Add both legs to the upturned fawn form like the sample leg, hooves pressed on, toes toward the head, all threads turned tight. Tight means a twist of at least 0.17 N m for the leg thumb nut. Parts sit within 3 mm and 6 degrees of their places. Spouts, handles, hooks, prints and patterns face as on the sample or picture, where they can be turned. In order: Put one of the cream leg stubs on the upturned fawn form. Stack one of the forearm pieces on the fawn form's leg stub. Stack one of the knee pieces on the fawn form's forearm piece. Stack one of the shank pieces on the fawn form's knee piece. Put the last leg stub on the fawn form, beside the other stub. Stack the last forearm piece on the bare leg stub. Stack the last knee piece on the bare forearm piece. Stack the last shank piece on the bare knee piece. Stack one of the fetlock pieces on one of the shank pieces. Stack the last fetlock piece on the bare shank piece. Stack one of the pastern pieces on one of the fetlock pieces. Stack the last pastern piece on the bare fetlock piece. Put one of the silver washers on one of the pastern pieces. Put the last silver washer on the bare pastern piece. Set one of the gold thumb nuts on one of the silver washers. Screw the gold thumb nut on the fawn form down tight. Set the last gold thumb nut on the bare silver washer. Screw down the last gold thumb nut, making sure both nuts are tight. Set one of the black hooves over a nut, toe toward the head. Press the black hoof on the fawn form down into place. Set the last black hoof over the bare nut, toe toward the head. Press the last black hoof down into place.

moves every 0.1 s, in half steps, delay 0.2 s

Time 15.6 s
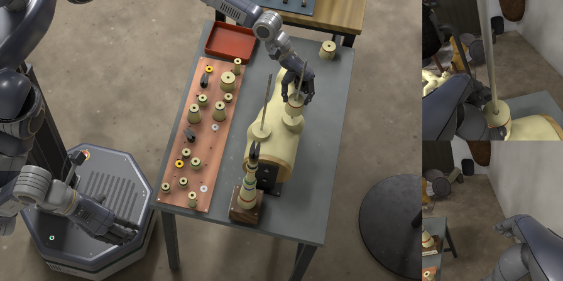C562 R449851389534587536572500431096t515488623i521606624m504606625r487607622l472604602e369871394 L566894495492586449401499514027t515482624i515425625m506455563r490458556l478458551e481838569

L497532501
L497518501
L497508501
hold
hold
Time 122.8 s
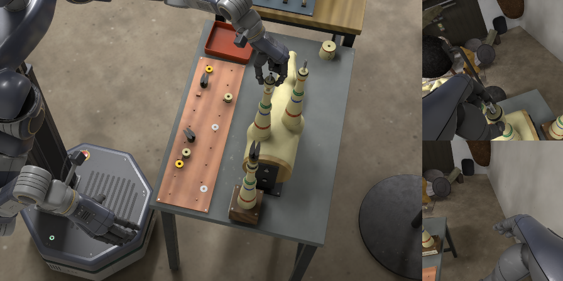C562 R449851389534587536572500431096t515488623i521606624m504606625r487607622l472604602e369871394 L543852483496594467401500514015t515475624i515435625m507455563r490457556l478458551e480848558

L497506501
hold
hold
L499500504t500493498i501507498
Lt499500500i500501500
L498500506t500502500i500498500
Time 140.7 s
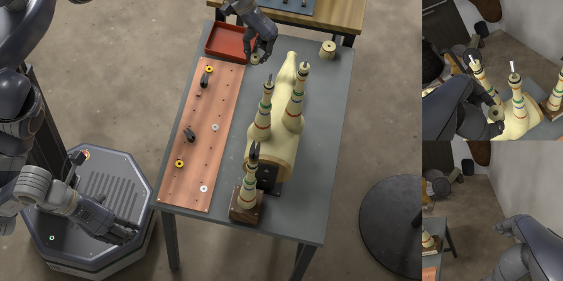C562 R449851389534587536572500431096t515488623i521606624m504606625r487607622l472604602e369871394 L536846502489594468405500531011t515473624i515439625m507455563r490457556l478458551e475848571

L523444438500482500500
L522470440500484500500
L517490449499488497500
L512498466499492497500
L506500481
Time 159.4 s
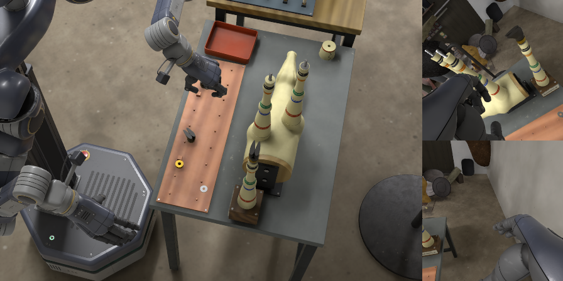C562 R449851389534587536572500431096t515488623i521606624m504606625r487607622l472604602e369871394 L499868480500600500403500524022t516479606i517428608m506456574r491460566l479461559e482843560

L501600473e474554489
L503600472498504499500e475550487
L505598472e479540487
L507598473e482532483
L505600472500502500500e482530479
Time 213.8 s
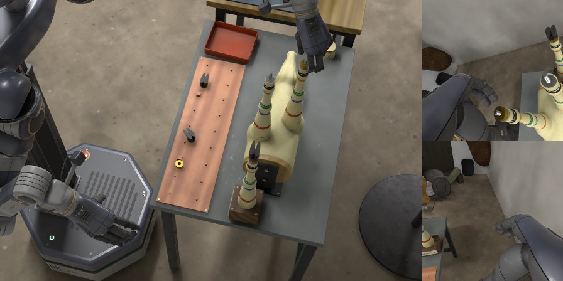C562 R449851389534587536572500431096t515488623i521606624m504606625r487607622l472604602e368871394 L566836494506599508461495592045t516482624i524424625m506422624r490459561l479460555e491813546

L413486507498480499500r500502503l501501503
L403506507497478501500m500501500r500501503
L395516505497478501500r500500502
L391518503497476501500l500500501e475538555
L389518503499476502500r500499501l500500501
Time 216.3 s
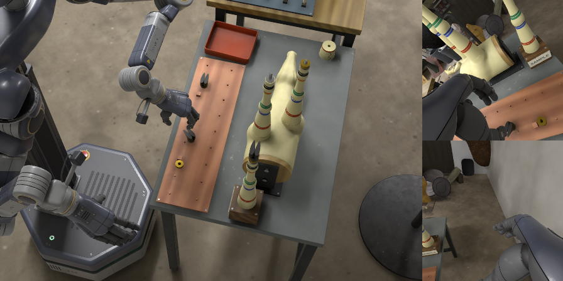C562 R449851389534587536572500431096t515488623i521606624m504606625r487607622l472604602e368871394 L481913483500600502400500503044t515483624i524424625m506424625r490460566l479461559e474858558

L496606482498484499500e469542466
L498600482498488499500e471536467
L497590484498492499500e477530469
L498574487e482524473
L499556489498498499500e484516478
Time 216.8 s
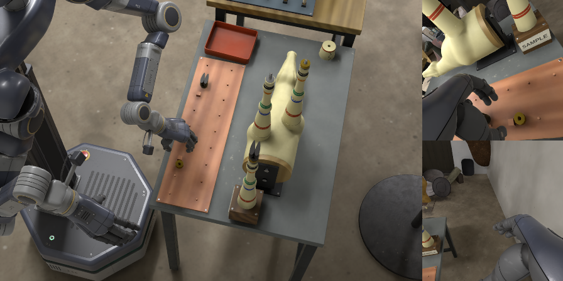C562 R449851389534587536572500431096t515488623i521606624m504606625r487607622l472604602e368871394 L480939478500600501401500490044t515483624i524424625m506424625r490460566l479461559e467868551

L500538494e491510484
L501522498
L500510500
hold
hold
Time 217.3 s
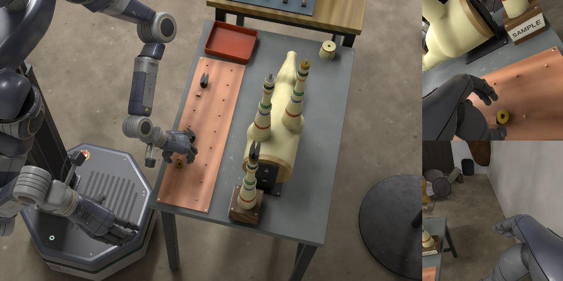C562 R449851389534587536572500431096t515488623i521606624m504606625r487607622l472604602e368871394 L480951475500600500401500489044t515483624i524424625m506424625r490460566l479461559e463872545

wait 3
L500498500
hold
L499498502
hold
hold
L499510502t500496500i500504500m500504500
L499522502t500495500m500505500
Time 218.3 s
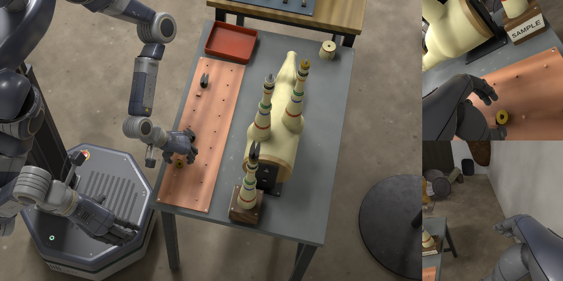C562 R449851389534587536572500431096t515488623i521606624m504606625r487607622l472604602e368871394 L480951475500600500401500489044t515483624i524424625m506424625r490460566l479461559e463872545

L497526501i500504500m500505500
L497524501t500496500i500504500m500505500
L497518503t500497500i500504500m500505500
L499510502t500497500i500504500m500505500
Lt500497500i500504500m500505500
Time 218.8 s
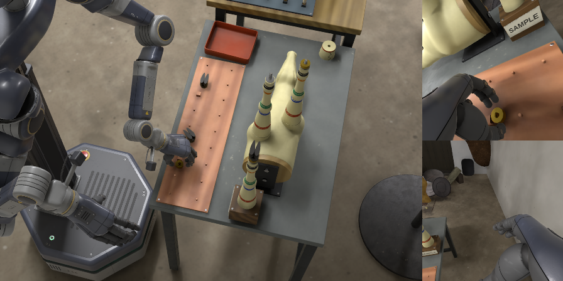C562 R449851389534587536572500431096t515488623i521606624m504606625r487607622l472604602e368871394 L480956475500600500401500489034t515478624i524428625m506430625r490460566l479461559e462874543

L499500502t500497500i500504500m500505500
L499500502500498500500t500496500i500504500m500505500
Lt500496500i500504500m500505500
Lt500501500i500504500m500500499
Li500504500m500499499
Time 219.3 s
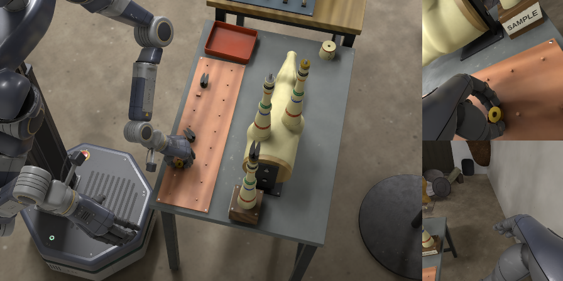C562 R449851389534587536572500431096t515488623i521606624m504606625r487607622l472604602e368871394 L480958475500600500401500488023t515474624i524435625m506437626r490460566l479461559e461874543

Li500504501
Li500504500
Lt500497500i500501500
Lt500490498i499503498m500503499r500500499l500499499
Lt501483496i499506497m500506498r500500497l501500497
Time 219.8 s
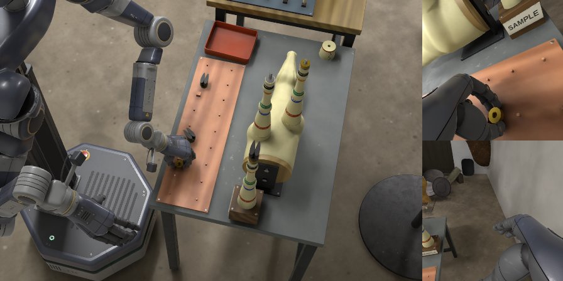C562 R449851389534587536572500431096t515488623i521606624m504606625r487607622l472604602e368871394 L480958475500600500401500488022t515476624i524440626m506437625r490460566l479461559e461874543

Lt501483495i498508497m500507497l501499497
Li499509497m499508497r500500497
Lr500500497l501499498
Ll500500498
Lm500508497r500500497l500500498
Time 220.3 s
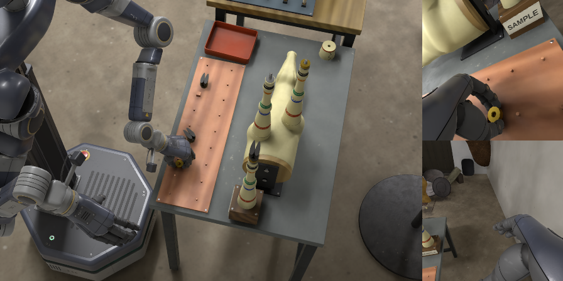C562 R449851389534587536572500431096t515488623i521606624m504606625r487607622l472604602e368871394 L480958475500600500401500488018t515472624i524440625m506438624r490460562l479460556e461874543

hold
L499494502i498507498r500499497l500499498
L499472502
L499446502e518484515
L507420504i498508497r499499498l500499498e528474522
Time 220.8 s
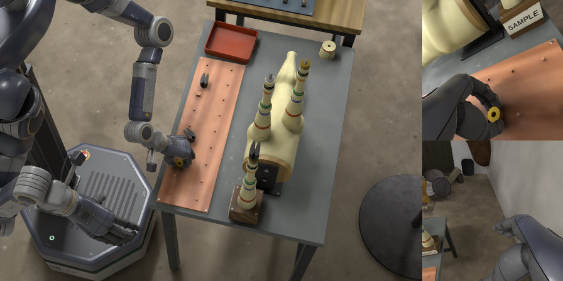C562 R449851389534587536572500431096t515488623i521606624m504606625r487607622l472604602e368871394 L480955475500600500401500488018t515472624i524441625m506438625r490459558l479459553e461874544

L516400508500502500500e531468527
L530394512e533464532
L539398515500504500500r500498499e533462532
L543400517e532460530
L545400517500504500500e529458527
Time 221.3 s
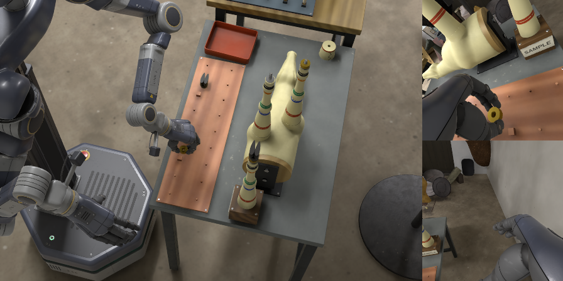C562 R449851389534587536572500431096t515488623i521606624m504606625r487607622l472604602e368871394 L486930477500600500401500490018t515472624i523441625m506438625r490458556l478458551e470865551

L545400515e528458524
L545402515500502500500e526456522
L545402517500504500500e525454519
L547400518e523454518
L545400515500504500500e523452514
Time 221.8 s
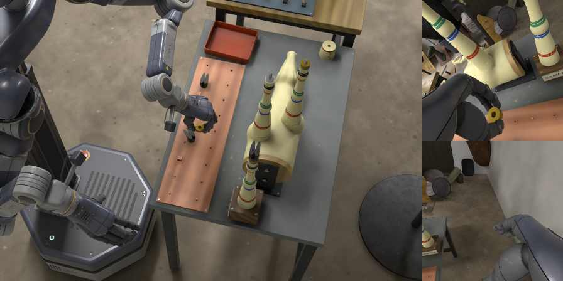C562 R449851389534587536572500431096t515488623i521606624m504606625r487607622l472604602e368871394 L499902481500600500400500493018t515472624i523441625m506438624r490457556l478458551e477853558

L545402517e521450511
L545402517500502500500e521448511
L545400517500504500500
L545400515
L547400516500502500500e516446501
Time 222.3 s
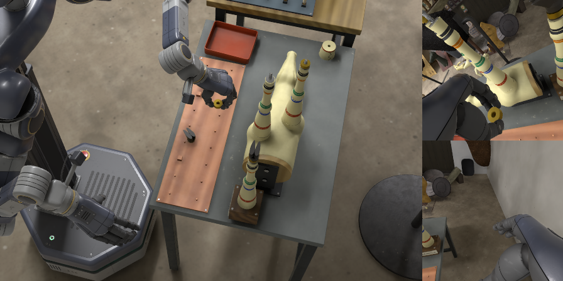C562 R449851389534587536572500431096t515488623i521606624m504606625r487607622l472604602e368871394 L512875486500600500400500496018t515472624i523441625m506438624r490457556l478458551e483839562

L545400515500504500500e516440503
L545400517e513444500
L547402518501502498500e511444499
L549406512501504498500e511442493
L556420498500504500500
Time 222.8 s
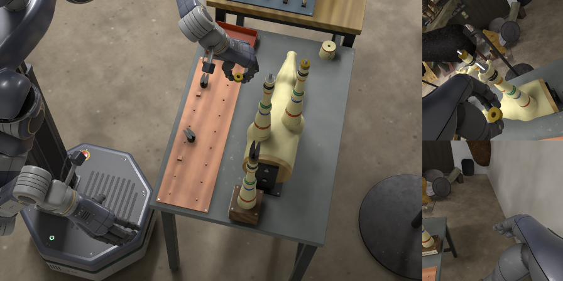C562 R449851389534587536572500431096t515488623i521606624m504606625r487607622l472604602e368871394 L526848490500600501400500499018t515472624i523441625m506438624r490457556l478458551e487824562

L560438484500504500500
L555464474
L546486471
L530498479499500497500
L516500489
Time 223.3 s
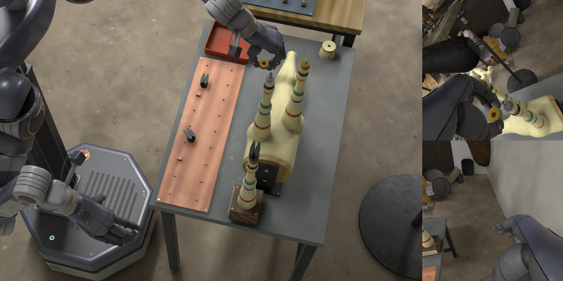C562 R449851389534587536572500431096t515488623i521606624m504606625r487607622l472604602e368871394 L541834485499600501400499501018t515472624i523441625m506438624r490457556l478458551e490814553

L506500496i499507498m500508497
hold
hold
hold
hold
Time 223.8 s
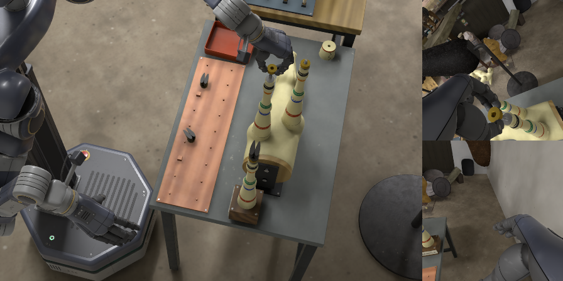C562 R449851389534587536572500431096t515488623i521606624m504606625r487607622l472604602e368871394 L543834483500600500400500502018t515472624i524441625m506438625r490457556l478458551e490814551

hold
L495500503
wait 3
L499500502
L498504499503502499500
L498508499505502497500
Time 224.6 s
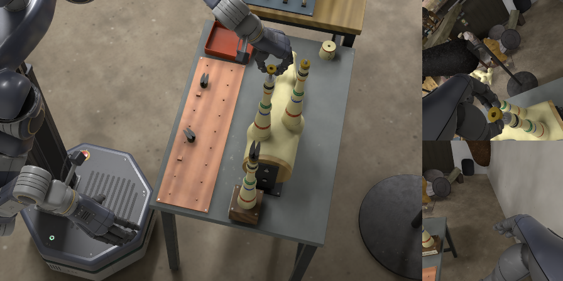C562 R449851389534587536572500431096t515488623i521606624m504606625r487607622l472604602e368871394 L543834483500600500400500502018t515472624i524441625m506438625r490457556l478458551e490814551

L498510499
L497510501
L497510503t501485496m500509496e501498504
L499510504e499500504
L499508504
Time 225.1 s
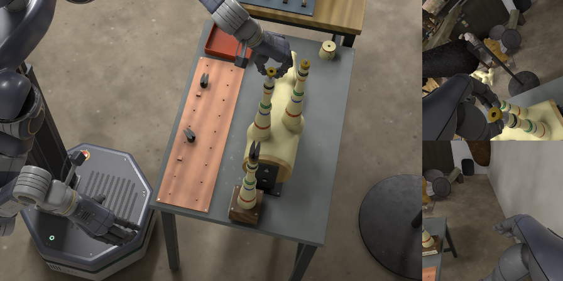C562 R449851389534587536572500431096t515488623i521606624m504606625r487607622l472604602e368871393 L543838483501600503400501502018t515472624i524441625m506438625r490457556l478458551e490815551

L497508501
L497512501
L497510501
L497508503
L497504503
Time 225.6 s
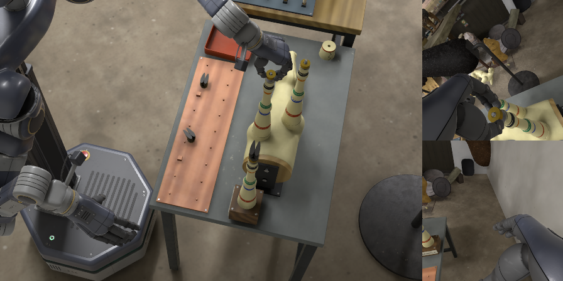C562 R449851389534587536572500431096t515488623i521606624m504606625r487607622l472604602e368871394 L543841483501600503400501502018t515472624i524441625m507438624r490457556l478458551e490817552

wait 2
Lt501492498i499503499m499505498
Lt500501500i500501500m500501500
Lt500502500i500498500m500499500
Lt500503500i500497500m501497500
Lt500503500i500496500m500496500
L499500502t500507500i500488500m500491500r500501502l500501501
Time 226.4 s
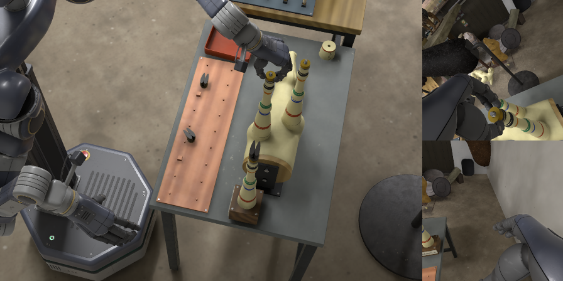C562 R449851389534587536572500431096t515488623i521606624m504606625r487607622l472604602e368871394 L543841483501600503400501502022t515475624i524439625m507436625r490457556l478458551e490817552

L499500502t500507500i500487500m500490500r500504504l500502505
Lt500505500r500501505l500501504
Lr500501503l501502504
Lr500499505l501501504
L507498511l501501504
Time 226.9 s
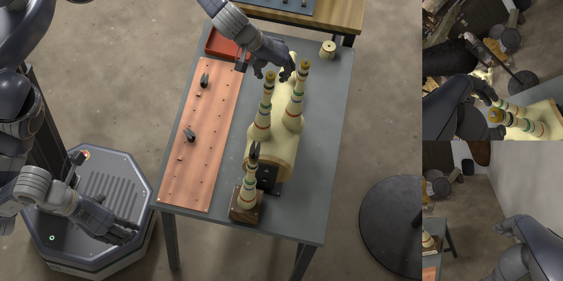C562 R449851389534587536572500431096t515488623i521606624m504606625r487607622l472604602e368871394 L543841483501600503400501502041t515482624i524425625m507425625r490459560l478460555e490817552

L525496525l500499503
L535496529r500500502l500500501
L536498518l500500501
L534498501t501496500r500501501
L528500486t502494501r500501501
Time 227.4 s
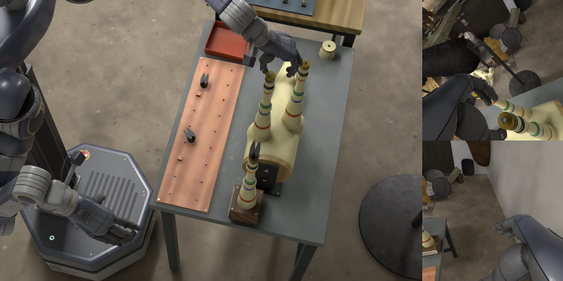C562 R449851390534587536572500431096t515488623i521606624m504606625r487607622l472604602e368871394 L550841487501600503400501502046t514486624i524424625m507425625r490459565l478461559e490817553

L518500477
L505498468t504495501
L490498467t505498500e504488476
L477500473t505501500
L469500485t504504500
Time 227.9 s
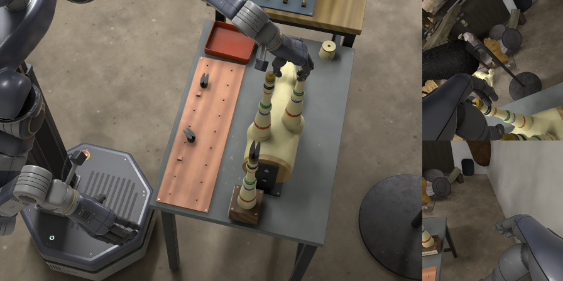C562 R449851389534587536572500431096t515488623i521606624m504606625r487607622l472604602e368871394 L554841482501600503400501502037t514476625i524424625m507425625r490460566l478461560e491815547

L465500499t503506500
L468500513t500508500
L476500526t498508500
L488500534t496507500
L502500537t493505500
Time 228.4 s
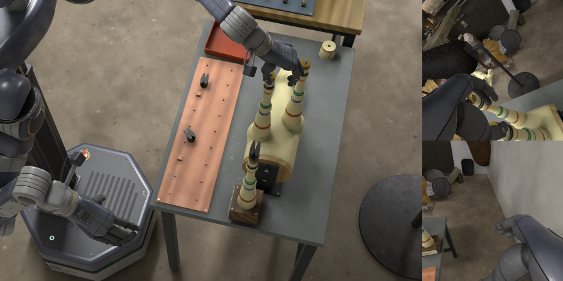C562 R449851389534587536572500431096t515488623i521606624m504606625r487607622l472604602e368871394 L547841481501600503400501503041t521481624i524424625m507425625r490460566l478461560e491816550

L518500534t492501500
L528500522t493497500
L532500506t495493500
L529498491t499491500
L518498479t502492500
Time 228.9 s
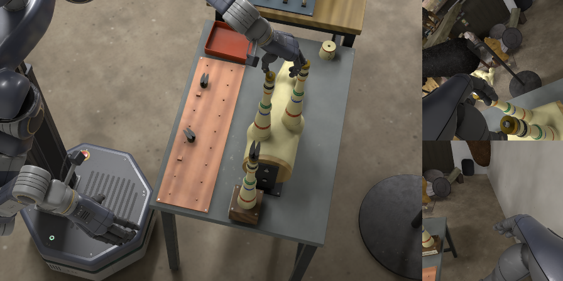C562 R449851390534587536572500431096t515488623i521606624m504606625r487607622l472604602e368871394 L550841487501600503400501502050t512489624i524424625m507425625r490460566l478461560e490817553

L506498470t504494500
L491498470t505497500
L477500473t506500501e503492486
L470500483t506504501e501494498
Re502500501 L463500496t505508501e500504506
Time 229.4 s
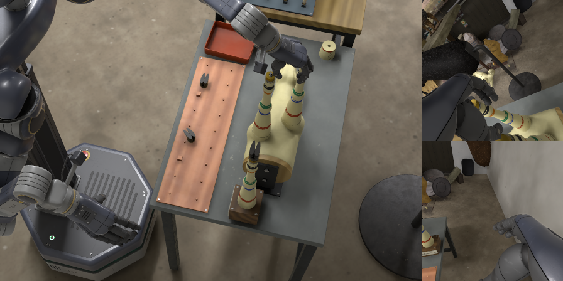C562 R449851389534587536572500431096t515488623i521606624m504606625r487607622l472604602e368871394 L553841480501600503400501502034t512474623i524424625m507425625r490460566l478461560e491815547

L466500512t502510501
L474502527t499510501
L488502536t497508501
L504500539t495506500
L516500533t493502500
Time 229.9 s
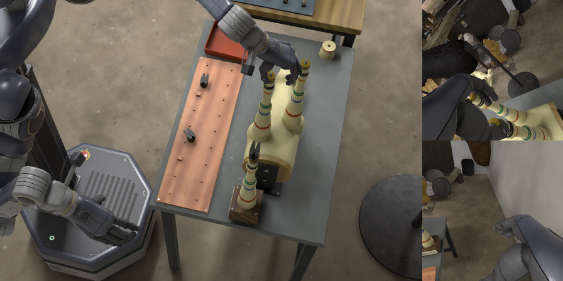C562 R449851389534587536572500431096t515488623i521606624m504606625r487607622l472604602e368871394 L547841482501600502400501503045t521484625i524424625m507425625r490460566l478461560e490817551

L526500522t493497500
L531500508t495493500
L528500493t498490499
L520500479t501490499
L506498468t504491499
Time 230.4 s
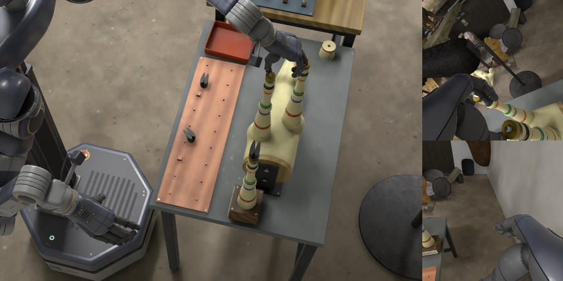C562 R449851390534587536572500431096t515488623i521606624m504606625r487607622l472604602e368871394 L552842487501600503400501502050t510489625i524424625m507425625r490460566l478461560e490817552

L492498468t506494500
L478498471t507498501
L470500483t507502501e501494498
L463502498t505506501e499500508
L466500514t503508501e497504520
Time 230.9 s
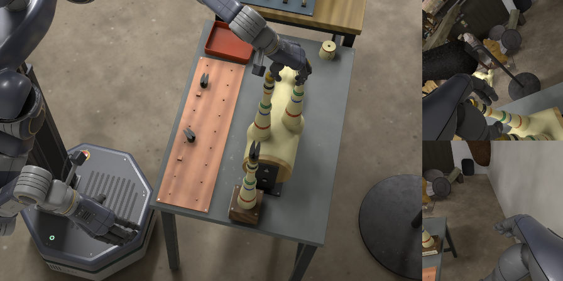C562 R449851389534587536572500431096t515488623i521606624m504606625r487607622l472604602e368871394 L552842479501600503400501503034t515473623i524424625m507425625r490460566l478461560e491816546

L476502528t499510501e497510522
L490500535t497509501e495510526
L502500537t494507501e496502524
L516502535t492502500
L528500524t492497500
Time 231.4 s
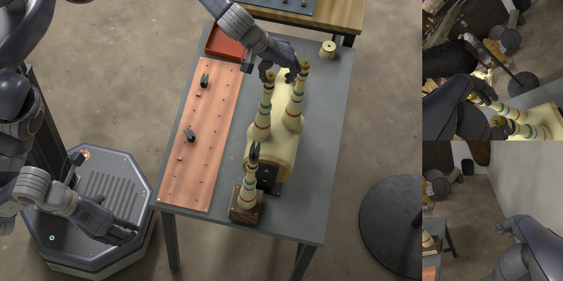C562 R449851389534587536572500431096t515488623i521606624m504606625r487607622l472604602e368871394 L547842484501600502400501503048t521488625i524424625m507425625r490460566l478461560e490817552

L531500508t493492500
L529500491t497490500
L520500479t501490499
L506498470t504491499
L491498470t506494499
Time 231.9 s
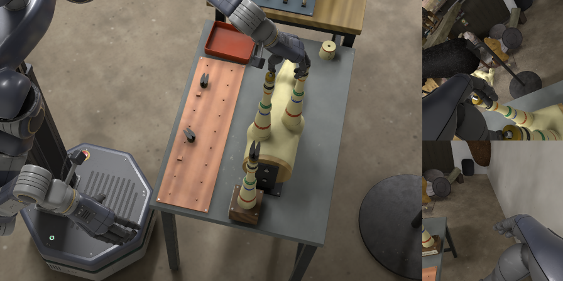C562 R449851390534587536572500431096t515488623i521606624m504606625r487607622l472604602e368871394 L554842486501600503400501502046t509485625i524424625m507425625r490460566l478461560e490817551

L478498471t507498500
L470498483t507503501
L463500496t505507502
L466502514t503509502
L471502528t499510502e496500530
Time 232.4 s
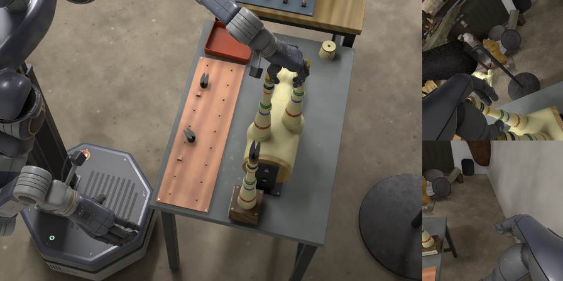C562 R449851389534587536572500431096t515488623i521606624m504606625r487607622l472604602e368871394 L550842479501600503400501503034t518474623i524424625m507425625r490460566l478461560e491817547

L475500530t497508501e495502528
Re501498498 L474498521t494506500e496504518
L478500509t494502499
Lt497499500
Lt499497500
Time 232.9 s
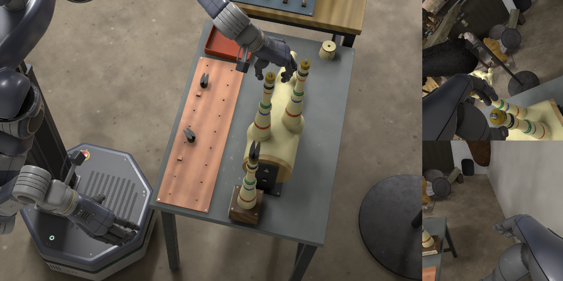C562 R449851390534587536572500431096t515488623i521606624m504606625r487607622l472604602e368871394 L543842483501600503400501502045t516485625i524424625m507425625r490460566l478461560e490818553

hold
hold
L496498480t500494500i500505500m499504501
L498498463
L506498487t500494500i500505500m500505500
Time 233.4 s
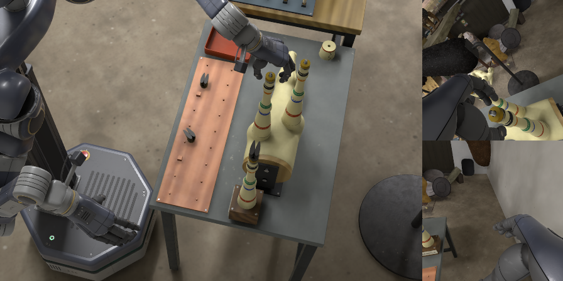C562 R449851390534587536572500431096t515488623i521606624m504606625r487607622l472604602e368871394 L543842481501600503400501502041t515481625i524425625m507425625r490460566l478461560e490818551

L514498526t500498500i500501500m500501500
L505498553t501492498i499504499m500504499r500500499l500500499
L491498558t499496499i500502500m500502500r499500500l501500500
L481500538t498488497i499504499m500504498r500500498l501500498e493500533
L477500501t500485496i499506499m500506498r500500497l501500497e499498502
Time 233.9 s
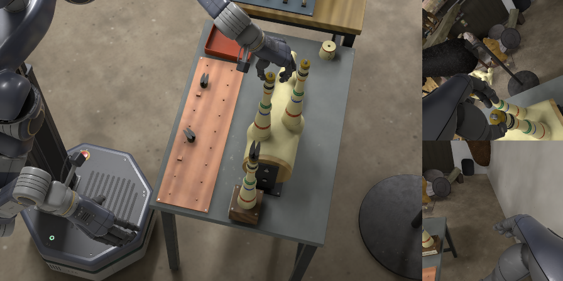C562 R449851389534587536572500431096t515488623i521606624m504606625r487607622l472604602e368871394 L544842486501600503400501502028t517475624i523432625m506431625r490460565l479461559e490819555

L484500461t499503500i500499500m500500501r500500501l500500501e507496467
Re502500494 L493500441t499507502l500500502e510490451
L505500449t500510502i501501500m500497501r500500502l500500502
L516498478500500500500t500504501r500500501
L516496520
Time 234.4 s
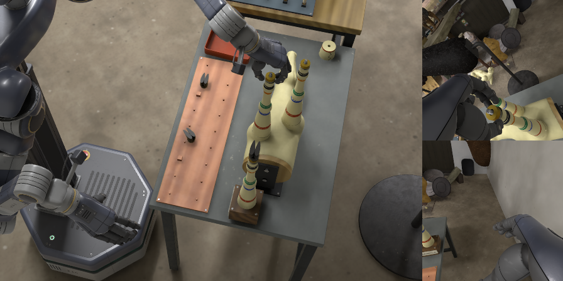C562 R449851390534587536572500431096t515488623i521606624m504606625r487607622l472604602e368871394 L542842479501600503400501502028t515474624i523431625m506431626r490460566l479461560e491817549

L509498554
L495500559t500499500
L483500545
L478500503
L479500463e506492475
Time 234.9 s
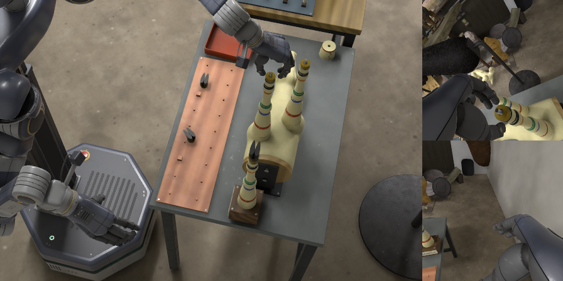C562 R449851390534587536572500431096t515488623i521606624m504606625r487607622l472604602e368871394 L543842488501600502400501502029t515475624i524432625m506432625r490460566l479461560e489819556

L491500444e510484459
Re502500501 L505498447e508488452
L514496477
L520498515m500501500
L513500549
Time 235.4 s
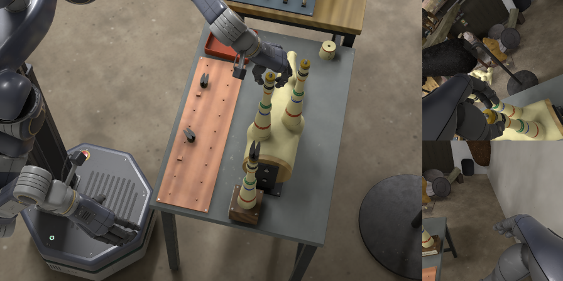C562 R449851389534587536572500431096t515488623i521606624m504606625r487607622l472604602e368871394 L543842478501600503400501502028t515475624i524432625m506432625r490460566l479461560e491817548

L498498561
L486500548
L476500515t497496499
L478500471t499499500
L489500446e510486459
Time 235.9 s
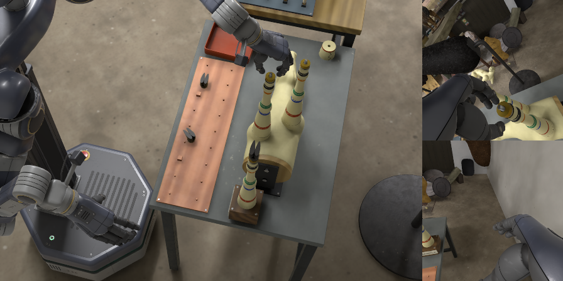C562 R449851390534587536572500431096t515488623i521606624m504606625r487607622l472604602e368871394 L542842488501600502400501502028t515475624i524432625m506432625r490460566l479461560e489819556

L503498446t501500500
L513496467t501500500
L518498508
L514500545
L501500559
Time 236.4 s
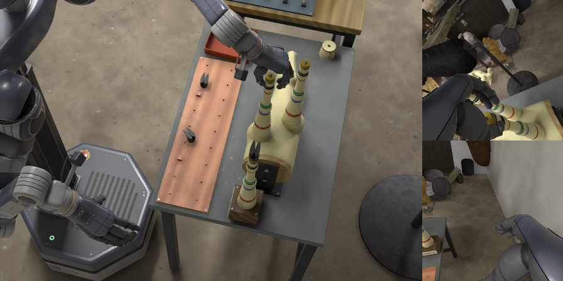C562 R449851389534587536572500431096t515488623i521606624m504606625r487607622l472604602e368871393 L544842479501600503400501502028t515474624i524432625m506431625r490460566l479461560e491817549

L488500555
L480500521t496496499
L475500479t499499500
L486498449e508486463
L501498441e510482453
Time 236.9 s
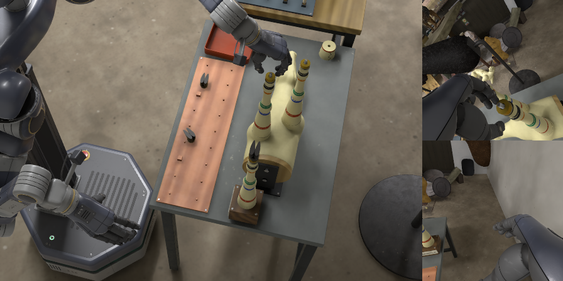C562 R449851390534587536572500431096t515488623i521606624m504606625r487607622l472604602e368871393 L542842487501600502400501502028t515474624i524431625m506432625r490460566l479461560e489819556

Re500498506 L512498466e505492466
L518498502
L516498539
L507500561
L490498554
